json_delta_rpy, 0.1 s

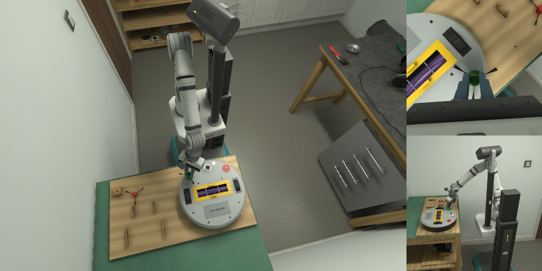R 173 472 994, 26 27 -93, 73 -69 1, 19. Base. Camera 189 784 1930, -14 -46 -88, -95 30 -1

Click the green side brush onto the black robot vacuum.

{"arm": {"position": {"x": -0.5, "y": -0.2, "z": -5.1}, "rotation": {"roll": -0.2, "pitch": -0.1, "yaw": 0.0}, "grip": 0.00}}
